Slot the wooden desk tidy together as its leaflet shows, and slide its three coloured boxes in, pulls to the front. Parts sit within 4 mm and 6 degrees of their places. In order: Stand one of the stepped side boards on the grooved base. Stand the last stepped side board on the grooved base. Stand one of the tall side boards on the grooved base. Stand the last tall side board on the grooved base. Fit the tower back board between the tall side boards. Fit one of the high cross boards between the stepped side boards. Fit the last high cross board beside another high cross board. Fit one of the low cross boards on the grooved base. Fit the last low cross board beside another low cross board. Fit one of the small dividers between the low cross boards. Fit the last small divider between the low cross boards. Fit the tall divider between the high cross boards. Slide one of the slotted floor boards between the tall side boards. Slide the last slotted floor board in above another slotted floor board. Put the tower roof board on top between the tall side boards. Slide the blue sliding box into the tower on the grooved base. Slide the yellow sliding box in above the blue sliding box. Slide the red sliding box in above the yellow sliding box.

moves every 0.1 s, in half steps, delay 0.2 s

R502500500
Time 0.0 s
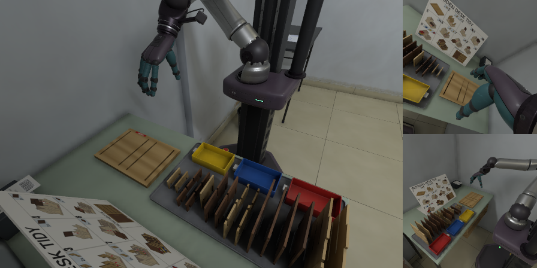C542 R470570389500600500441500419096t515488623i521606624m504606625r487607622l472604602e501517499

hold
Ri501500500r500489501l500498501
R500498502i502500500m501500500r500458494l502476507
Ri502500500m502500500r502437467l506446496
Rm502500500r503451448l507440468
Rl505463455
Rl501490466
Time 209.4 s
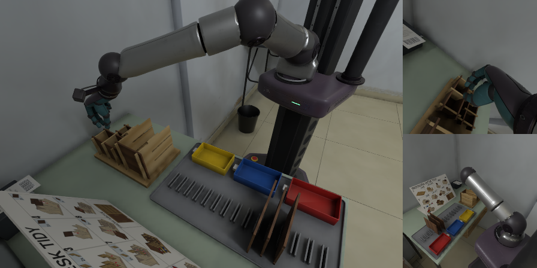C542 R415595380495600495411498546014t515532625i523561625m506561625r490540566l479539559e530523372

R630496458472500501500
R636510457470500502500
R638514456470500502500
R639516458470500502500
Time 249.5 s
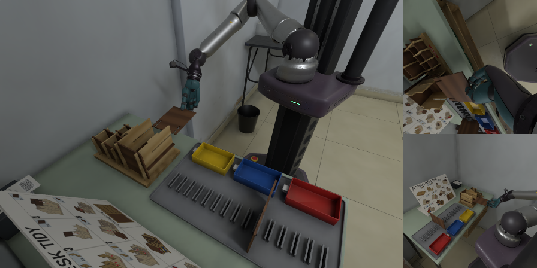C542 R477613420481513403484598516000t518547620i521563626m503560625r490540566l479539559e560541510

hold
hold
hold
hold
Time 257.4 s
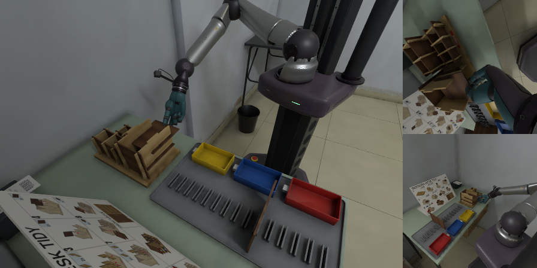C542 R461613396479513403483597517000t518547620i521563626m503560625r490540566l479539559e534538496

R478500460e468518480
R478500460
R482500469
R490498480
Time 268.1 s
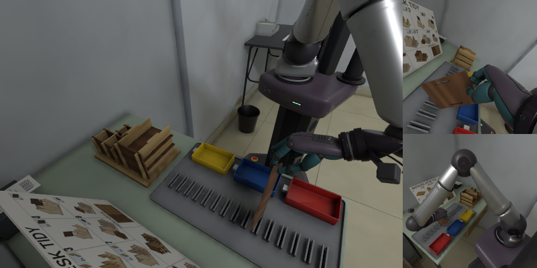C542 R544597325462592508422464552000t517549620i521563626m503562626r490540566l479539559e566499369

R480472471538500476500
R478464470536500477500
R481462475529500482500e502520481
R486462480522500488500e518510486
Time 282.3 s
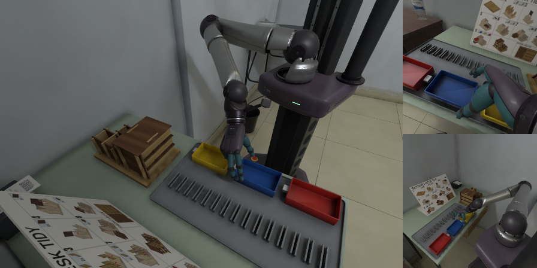C542 R531628354536591477446500416096t515490623i524604625m506604625r490540566l479539559e510554472

R502526502e496530501
Re500514498
hold
hold
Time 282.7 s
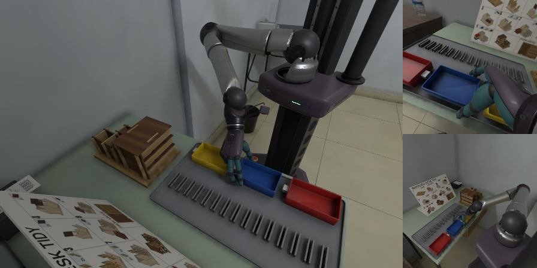C542 R531633354536591477446500416096t515490623i524604625m506604625r490540566l479539559e509560473

hold
hold
hold
R500500502
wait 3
Rt500509501i500494501m500495500
hold
Rt500508501i500495500m500495500
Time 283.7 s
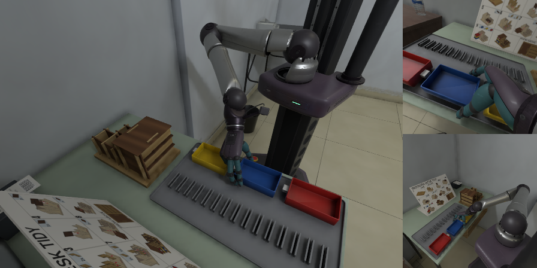C542 R531633354536591477446500416096t515492624i524602625m506603625r490540566l479539559e509559473

Rt500505500i500497499m500495500
Rt500505500i500497500m500495500
Rt500505500i500495500m500495500
Rt499500500i500499500m501500500
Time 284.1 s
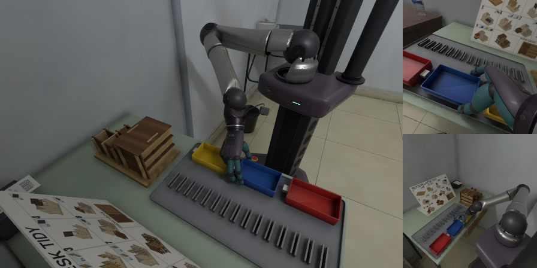C542 R531633354536591477446500416079t515501624i524595625m506596625r490540566l479539559e509559473

Rt500510501i500495501m500496500r500500499l500500499
Rt501522500i499491501m500491500r500500497l500500497
Rt502530498i499486501m500487499
Rt502528498m500487499r500500497l501500497
Ri499485501m500486499r500500497
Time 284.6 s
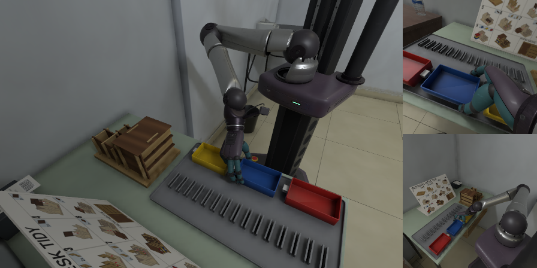C542 R531633354536591477446500416076t515503625i524595625m506595625r490540563l479539557e509560473

Rr500500497l501501498
Rr500500497l500501498
hold
Rr500501497l500500498
hold
R500494500
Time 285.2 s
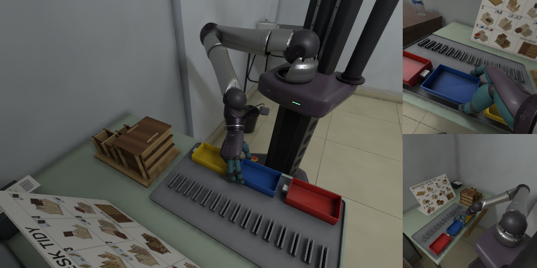C542 R531633354536591477446500416076t515503625i524595626m506595625r490540559l479540554e509559473

R502482500r499501499l500501499e500486502
R502462500e502466500
R502442502e505442497
R500432502r500501499l500501499e508430500
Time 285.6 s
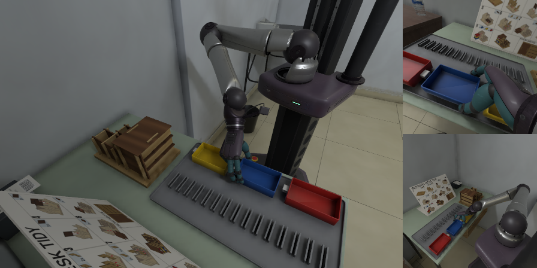C542 R531632354536591477446500416076t515503625i524595626m506595625r490541557l479541552e509557473

R502436502e510432498
R502452502e509450496
R502472500e505470497
Re502488500
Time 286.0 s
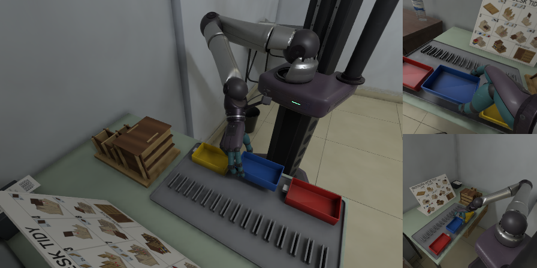C542 R530623354535591477446500416076t515503625i524595626m506595625r490542556l478542551e510549473

hold
hold
R502498502
R501498504
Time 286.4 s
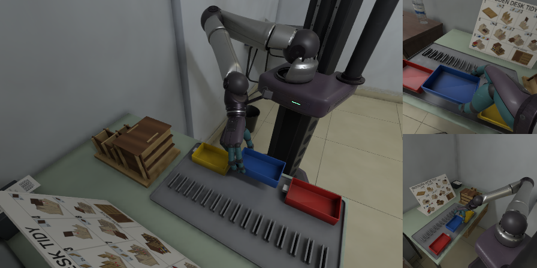C542 R530620354535591477446500416076t515503625i524595626m506595625r490542556l478542551e511545473

R493492514500508500500
R481486528500518500500
R467476547500532500500e542502557
R453468562500542500500e557502572
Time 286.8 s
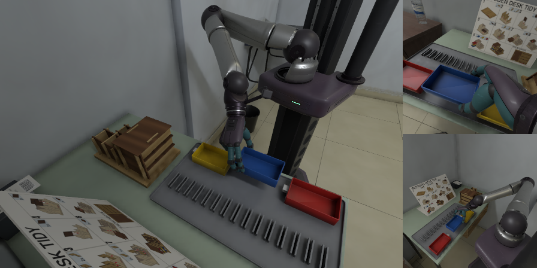C542 R529619355535591476443500418076t515503625i524595626m506595625r490542556l478542551e512545475

R446464570500548500500e565500581
R445462574500550500500e570494576
R445464574500550500500e571490570
R445464574500550500500e571486561
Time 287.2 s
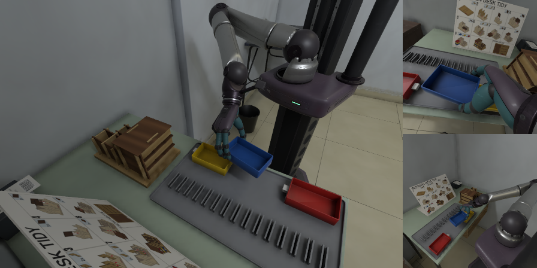C542 R521613366528591468425500434076t515503625i524595626m506595625r490542556l478542551e522545487

R445464574500550500500e570484554
R445462574500550502500e566484546
R445462572500550502500e561484541
R445462572500550500500e558482533
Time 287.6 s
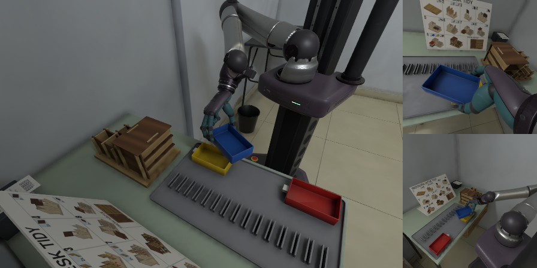C542 R511608378518591462409500458076t515503625i524595626m506595625r490542556l478542551e534542497

R445464572500550500500e554480528
R445464572500550500500e549478523
R447464572500550500500e544478516
R445462570500550500500e537476511
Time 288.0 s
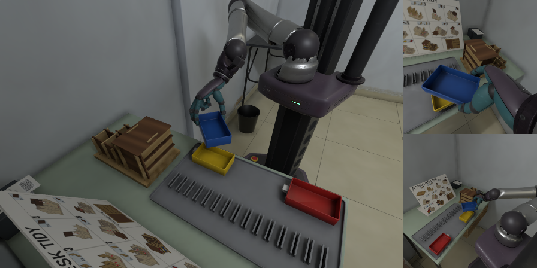C542 R503602388507591458402500482076t515503625i524595626m506595625r490542556l478542551e541540501

R445462570500550500500e532474508
R445462570500550500500e527472505
R446462570500550500500e522470500
R446462570500550500500e518470497
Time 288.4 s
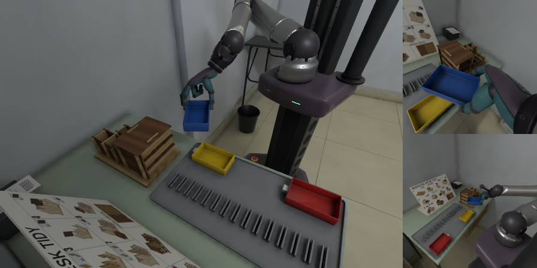C542 R492596401494591458401500514076t515503625i524595626m506595625r490542556l478542551e549535504

R446466568500550500500e511472494
R446476568500548502500e504476491
R456518556500542502500e486498493
R468566543500532500500e471526496
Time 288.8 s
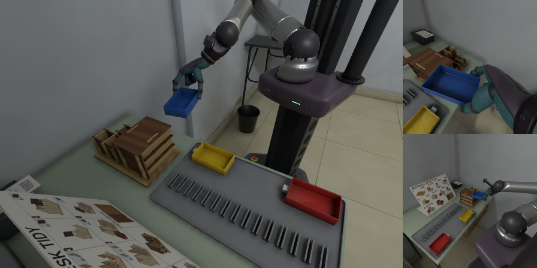C542 R482590413483590461409500542076t515503625i524595626m506595625r490542556l478542551e552531504

R480608524500518500500e456556496
R490630510e453576501
R498638502e455590501
R501636496e456596496
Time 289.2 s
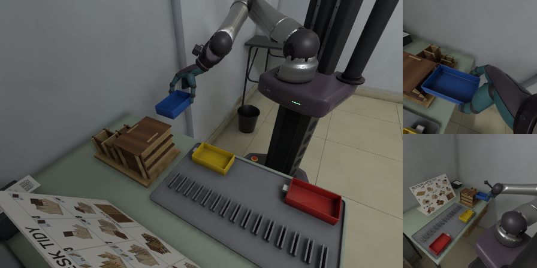C542 R477604418477591464416500554076t515503625i524595626m506595625r490542556l478542551e546537503

R498618488e457590490
R494594481
R494558481
hold
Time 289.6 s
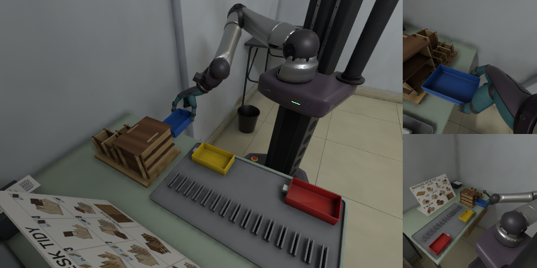C542 R476624417477590464416500554076t515503625i524595626m506595625r490542556l478542551e539552502

hold
hold
Rt502527498i500486501m499486500r500501500
hold
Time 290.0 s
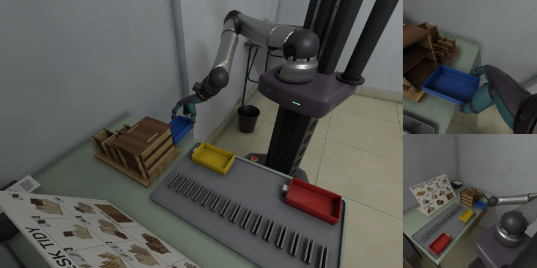C542 R476628416477591464416500554076t515503625i524595626m506595625r490542556l478542551e537555501

R500500500
R500502498498500502500
R496506493
R493508487
R491506484
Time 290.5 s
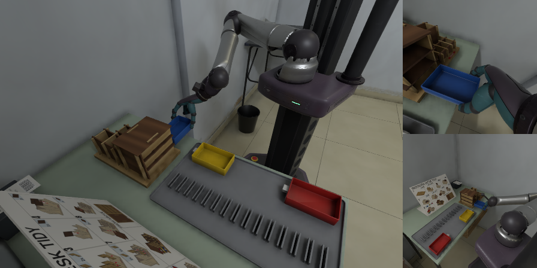C542 R475628416477590464416500554076t516503625i524595626m506595626r490543556l478542551e537556501

R491504484
R493502485
R495500487
R495498487
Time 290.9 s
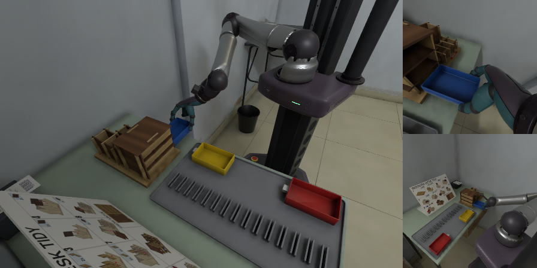C542 R474630413476590464416500554076t516503625i524595626m506595626r490543556l478542551e534557499

R493498487
hold
hold
hold
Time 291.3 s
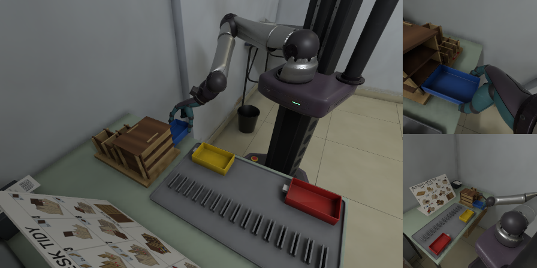C542 R473630411476590464416500554076t516503625i524595626m506595626r490543556l478542551e531557498

R502498498
hold
hold
hold
hold
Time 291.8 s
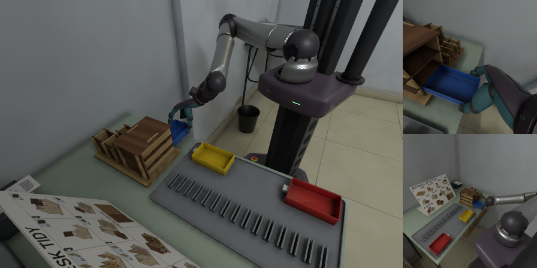C542 R472630411476590464416500554076t516503625i524595626m506595626r490543556l478542551e531557497

R496500489e490512492
R488500478
R478498462
R470498451
R466498441500500502500e448514451
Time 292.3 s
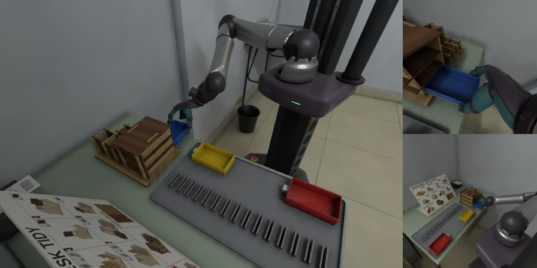C542 R471630408476590464416500554076t516503625i524595626m506595626r490543556l478542551e528559495

R463500438e447516447
R466500440e450516445
R469498445e455510446
R478500460e468506461
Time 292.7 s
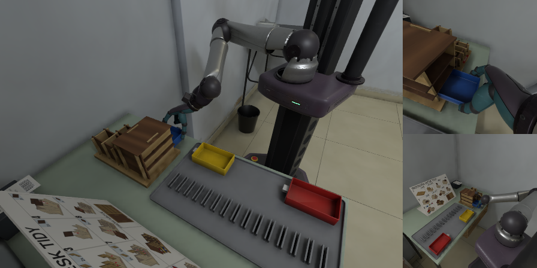C542 R465630399476590464416499554076t516503625i524595626m506595626r490543556l478542551e520561487

R485500476e481504475
R494500489e491504485
R499498496e497502496
Re500504498
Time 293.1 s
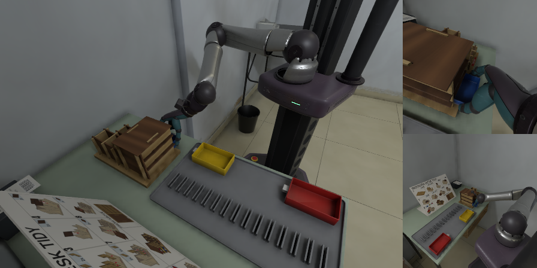C542 R461630393476590464416499554076t516503625i524595626m506595626r490543556l478542551e515561482

hold
hold
hold
Rt500514500i500493501m500493500
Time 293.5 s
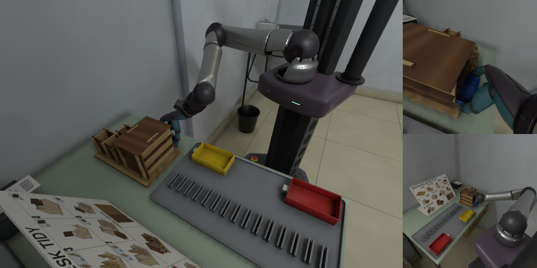C542 R461630392476590464416499554077t516503625i524595626m506595626r490543556l478542551e515562481

Rt499500500i500500501m500499500
Rt500498500i500502500m500502500
Rt500496500i500504500m500504500
Rt500490500i500508499m500511500r500499502l500499501
Rt500488499i500508499r500498504l501497503
Rt500492499i500504500m500504500r500499503l500499504
Rr500499506l500499503
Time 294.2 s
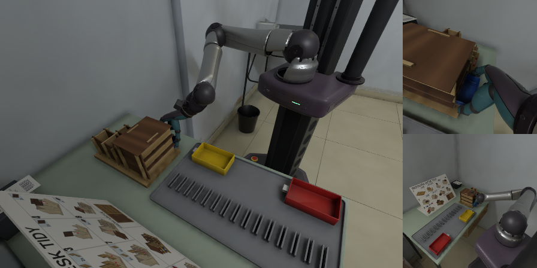C542 R461630392476590464416499554094t515494624i524603625m506603626r490542557l478541551e515562482

Rl500501504
Rr500499505l501499504
Rr500500502l501499504
Rr500500502
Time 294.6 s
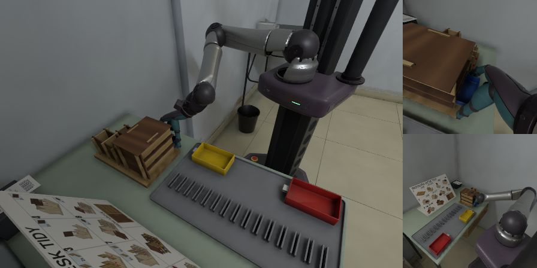C542 R461630392476590464416499554096t516489623i524604624m506605626r490541564l478540557e515562482

Rm500500499
hold
R502496502
R506486509
R514474518500500498500
R531460531497500495500
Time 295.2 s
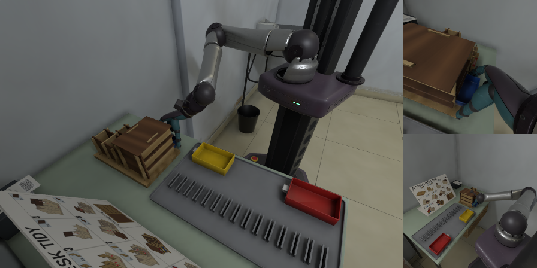C542 R461630392476590464416499554096t516489623i524604624m506605625r490540566l479539560e515562482

R549454539493500487500e547470554
R566460546488500480500e561472563
R576474544482500473500e570484566
R575498530479500467500e562498555
